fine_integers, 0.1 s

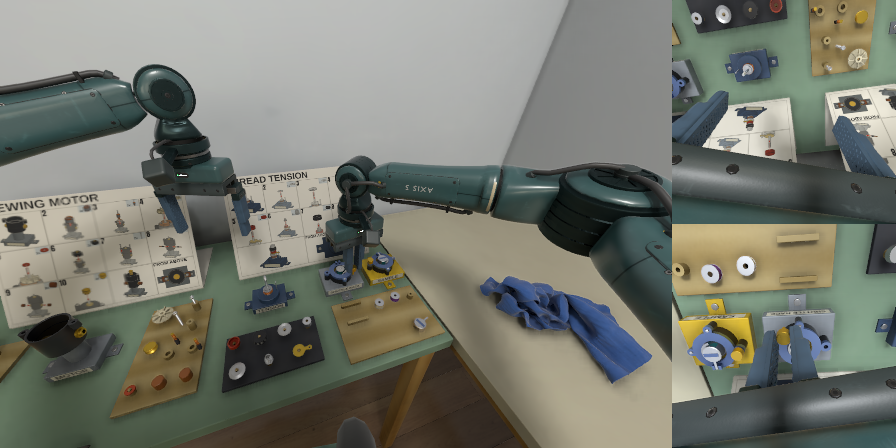R 493 -7 85, -1 -1 -100, -52 86 -1, 14. L 439 252 212, 0 0 -100, 0 100 0, 110. Base. Camera 118 6 438, 84 6 -55, 7 -100 0
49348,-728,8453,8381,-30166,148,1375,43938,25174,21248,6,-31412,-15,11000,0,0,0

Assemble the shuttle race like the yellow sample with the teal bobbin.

50350,3633,8673,10730,-29476,204,872,43930,25173,21252,6,-31414,-1,11000,-7,-3,0
